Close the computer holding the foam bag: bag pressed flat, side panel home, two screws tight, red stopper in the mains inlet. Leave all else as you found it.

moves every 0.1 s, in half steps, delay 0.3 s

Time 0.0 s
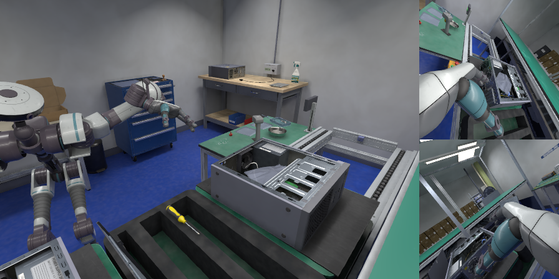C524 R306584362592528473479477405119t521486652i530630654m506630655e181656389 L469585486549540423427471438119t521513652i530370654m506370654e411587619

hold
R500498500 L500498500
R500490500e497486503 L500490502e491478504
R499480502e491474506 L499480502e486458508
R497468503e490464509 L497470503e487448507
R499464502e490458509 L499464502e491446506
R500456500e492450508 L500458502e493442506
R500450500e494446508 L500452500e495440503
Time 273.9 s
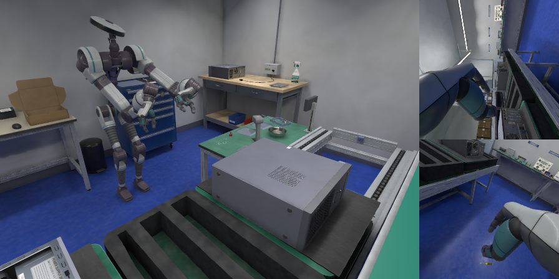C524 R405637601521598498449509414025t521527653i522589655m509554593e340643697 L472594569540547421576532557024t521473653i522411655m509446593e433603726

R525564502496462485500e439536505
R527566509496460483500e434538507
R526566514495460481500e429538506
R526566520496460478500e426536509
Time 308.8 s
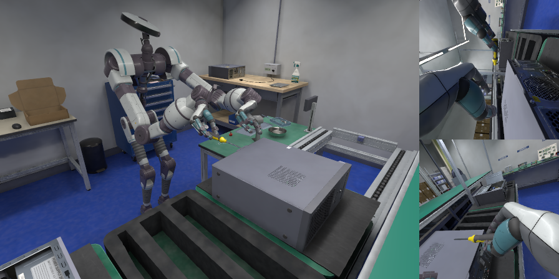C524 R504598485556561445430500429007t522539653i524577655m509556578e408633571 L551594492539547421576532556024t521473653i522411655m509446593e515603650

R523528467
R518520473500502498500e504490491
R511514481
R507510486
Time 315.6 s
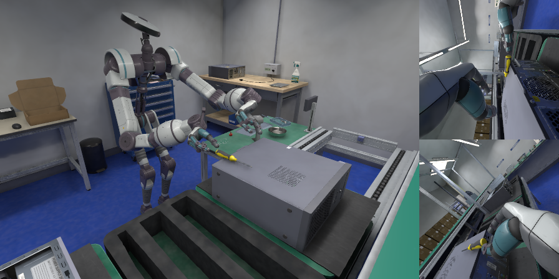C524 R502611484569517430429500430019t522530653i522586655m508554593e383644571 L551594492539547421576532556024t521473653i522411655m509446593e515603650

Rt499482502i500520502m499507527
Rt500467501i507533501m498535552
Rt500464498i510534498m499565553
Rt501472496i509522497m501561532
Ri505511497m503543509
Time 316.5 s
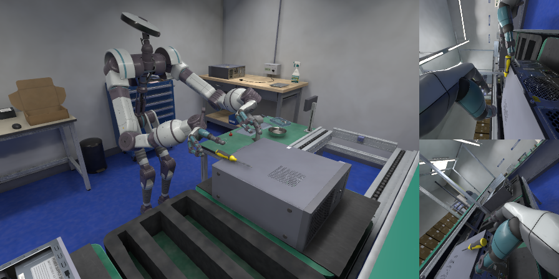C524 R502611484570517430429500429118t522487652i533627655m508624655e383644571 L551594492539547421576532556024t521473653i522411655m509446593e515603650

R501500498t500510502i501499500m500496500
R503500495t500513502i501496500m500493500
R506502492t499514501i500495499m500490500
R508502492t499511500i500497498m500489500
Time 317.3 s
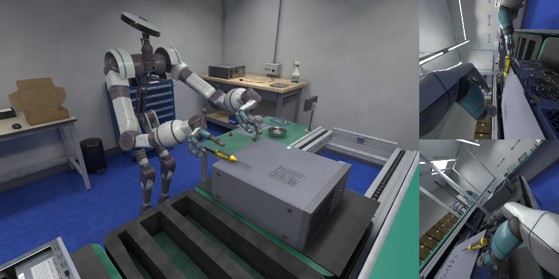C524 R503611482569517430429500429093t521504654i533616655m509618655e385644570 L551594492539547421576532556024t521473653i522411655m509446593e515603650

R508502490t500509500i500490500m500489500
R508504490t500508500i500490500m500489500
R508502492t500507500i500490500m500489500
R508500492t500501500i500490500m500495500
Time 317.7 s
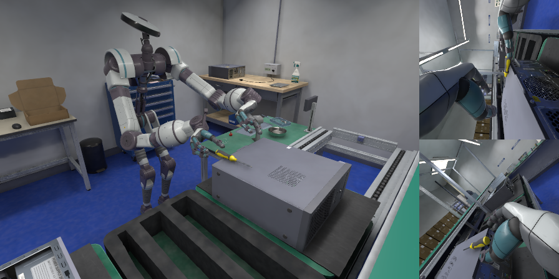C524 R505611480570517430429500429070t521516654i533608655m509604655e387643570 L551594492539547421576532556024t521473653i522411655m509446593e515603650

R505500495t500501500i500495500m500496500
R503500497t500502500i500495500
Rt500503499i500498499m500498499
R502500500t501511498i500494499m500494499
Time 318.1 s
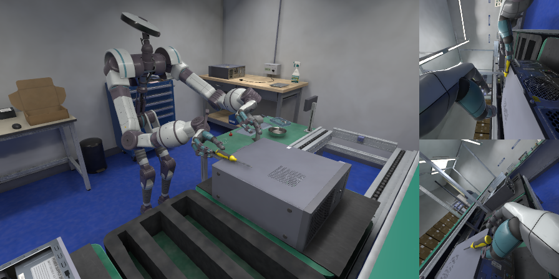C524 R507612478569517430429500430052t521522654i533596655m509593655e388642569 L551594492539547421576532556024t521473653i522411655m509446593e515603650

Rt500502500i500498500m500499500
Rt500498500i501500500m501502500
hold
Rt500497500m500502500
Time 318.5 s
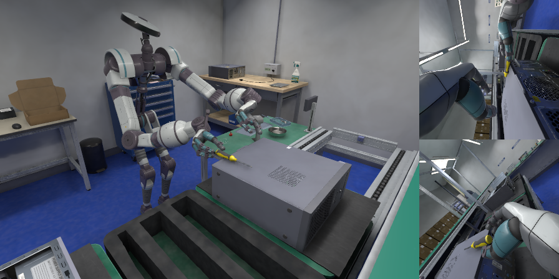C524 R507612478569517430429500429041t522528652i533591654m509589654e388642569 L551594492539547421576532556024t521473653i522411655m509446593e515603650

hold
hold
hold
hold
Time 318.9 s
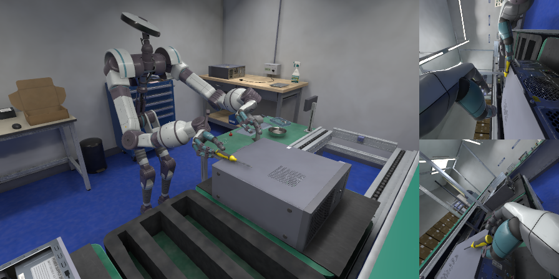C524 R507612478569517430429500429047t521524653i534592654m509592654e388642569 L551594492539547421576532556024t521473653i522411655m509446593e515603650

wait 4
R503500497
R505500495
R506502492
R508504492
R508502492
R508502492
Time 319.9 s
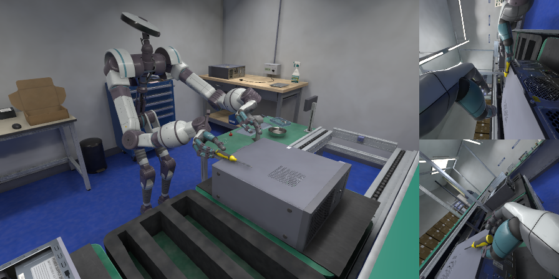C524 R508612477570517430429500429047t521524653i534592654m509592654e389641569 L551594492539547421576532556024t521473653i522411655m509446593e515603650

R508502492
R508502492
R508500492
R508500492
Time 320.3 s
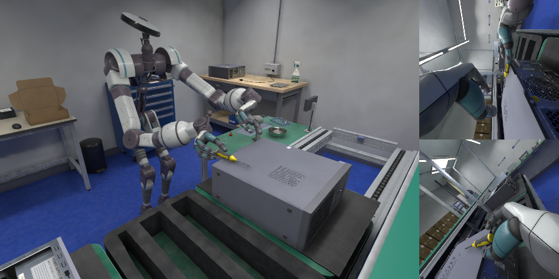C524 R510613475569517430429500429047t521524653i534592654m509592654e391640568 L551594492539547421576532556024t521473653i522411655m509446593e515603650

R509502494
R507502494
R505502495
hold
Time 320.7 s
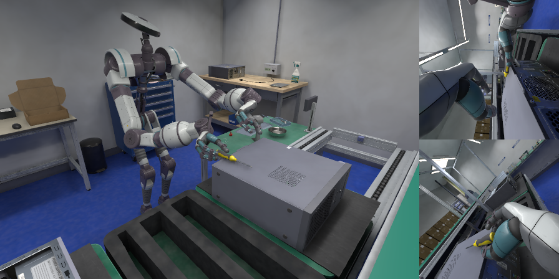C524 R512613474569517430429500430047t521524653i534592654m509592654e393639568 L551594492539547421576532556024t521473653i522411655m509446593e515603650

hold
R500500500
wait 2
Rt500503500i500497500m500497500
Rt500505500i500496500m500496500
Ri500496500m500496500
Rt500504500i500496500m500496500
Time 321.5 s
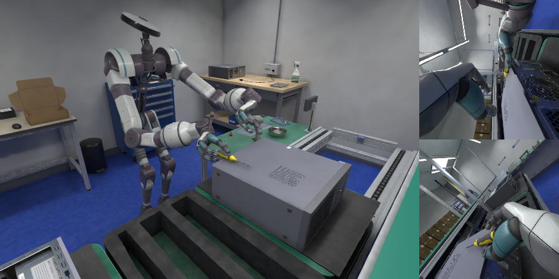C524 R513613473569517430429500429046t521525653i534591654m509592654e394638568 L551594492539547421576532556024t521473653i522411655m509446593e515603650

Rt500503500i500496500m500496500
Rt500503500i500496500m500496500
Rt500503500i500496500m500496500
Rt500503500i500496500m500496500
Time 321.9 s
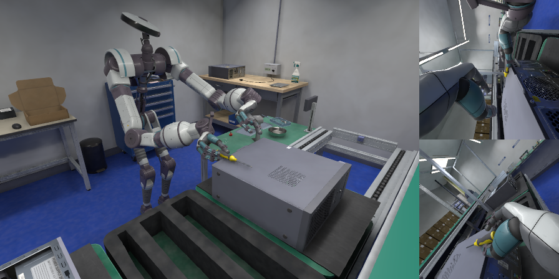C524 R513613473569517430429500429036t521530653i534586654m509586654e394638568 L551594492539547421576532556024t521473653i522411655m509446593e515603650

Rt500503500i500496500m500496500
Rt500504500i500496500m500496500
Ri500496500m500496500
Rt500504500i500496500m500496500
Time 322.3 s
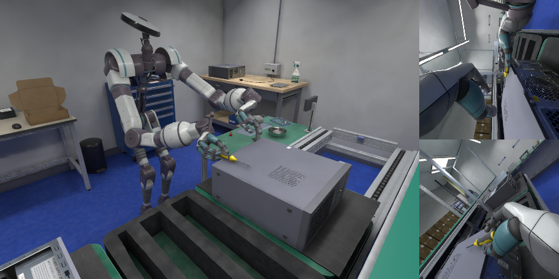C524 R513613473569517430429500429028t522533653i534581654m509581654e394638568 L551594492539547421576532556024t521473653i522411655m509446593e515603650

Rt500504500i500496500m500496500
Rt500501500i500496500m501500500
Rt500499500i500496500m500501500
Ri500498500
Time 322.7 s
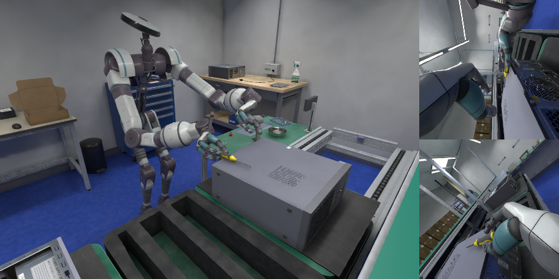C524 R513613473569517430429500429020t522537653i534576654m509577654e394638568 L551594492539547421576532556024t521473653i522411655m509446593e515603650

Rt500510498i499497499m500495499
Rt501518495i498495498m500492497
Rt501512497i499497498m500494498
Rt501512497i499495498m499494498
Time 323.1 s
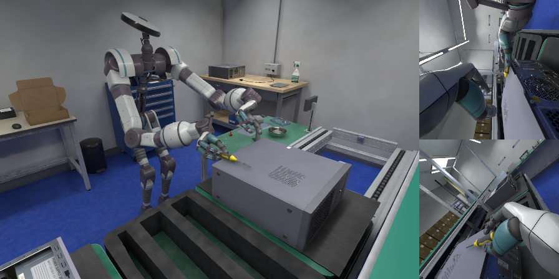C524 R513613473569517430429500429019t522536653i534574655m509577654e394638568 L551594492539547421576532556024t521473653i522411655m509446593e515603650

Rt501514496i499493498m499493497
Rt501515496m499492497
Ri499492498m500492497
Rt501515496
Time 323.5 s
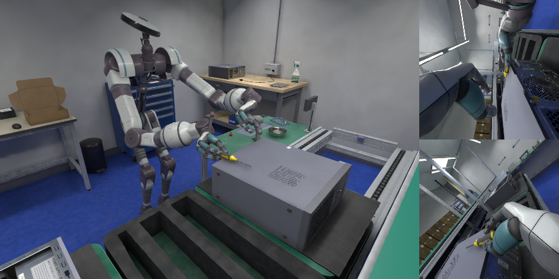C524 R513613473569517430429500429016t522539653i534574654m509577654e394638568 L551594492539547421576532556024t521473653i522411655m509446593e515603650

hold
hold
hold
R500498500
R500490500e502494491
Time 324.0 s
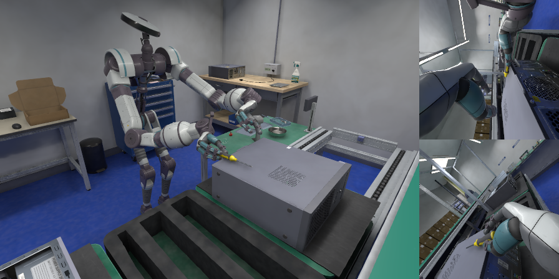C524 R513613473569517430429500429016t522539653i534574654m509576654e394638568 L551594492539547421576532556024t521473653i522411655m509446593e515603650

R500480500
R500472500
R500474500
R500482500
Rt502518494i498492497m499491496
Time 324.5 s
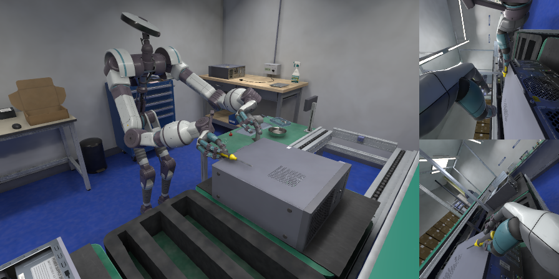C524 R513610473569517430429500429016t521539653i534574654m509576654e394637567 L551594492539547421576532556024t521473653i522411655m509446593e515603650

Rt502520494i498491497m499490496
Rt503522493i498490496m499489495
hold
hold
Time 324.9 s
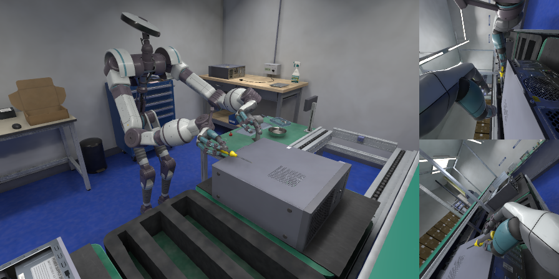C524 R513607473569517430429500429015t522540653i534574654m508576654e394637566 L551594492539547421576532556024t521473653i522411655m509446593e515603650

Re506504509
Re517512527
Re526518543
Re529518550
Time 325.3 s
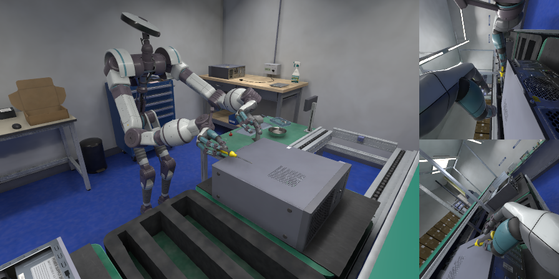C524 R513607473569517430429500430015t522540653i534573654m508576654e395637567 L551594492539547421576532556024t521473653i522411655m509446593e515603650

R500500502e529516550
Re531514550
R488502511
R472502528e471518507
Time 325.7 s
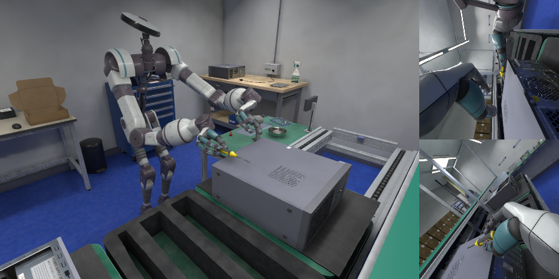C524 R513607473570517430429500429015t522540653i534573654m508576654e400641576 L551594492539547421576532556024t521473653i522411655m509446593e515602650

R452500545e436522485
R435498562e425532499
R424500575e426542525
R420500583e428544541
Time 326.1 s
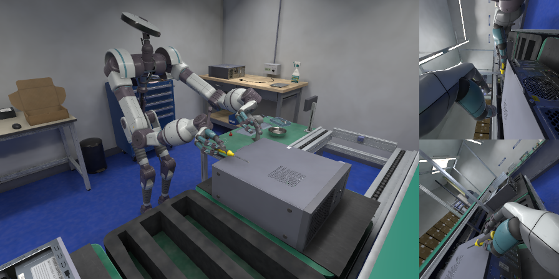C524 R507607478569517430429500430015t522540653i534573654m508576654e395645580 L552594492539547421576532556024t521473653i522411655m509446593e515602650

R420498583e429540545
R420500583e429536545
R439502567482498517500e418524517
R469506547451494544500e400504472
